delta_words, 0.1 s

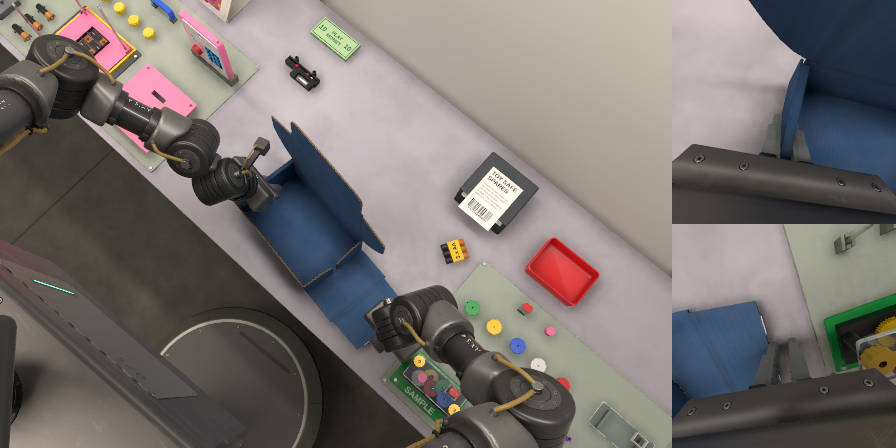R 96 1209 96, 0 100 0, 64 0 -77, 14. L -143 1197 407, 36 90 27, 64 -3 -77, 9. Base. Camera 1222, -1 97 26, 100 1 0

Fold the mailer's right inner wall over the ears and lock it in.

R left 4 up 11 away 6 tipaway 1 tipleft 2 L right 2 down 7 away 2 tipaway 2 tipright 1 close 5 B500500500
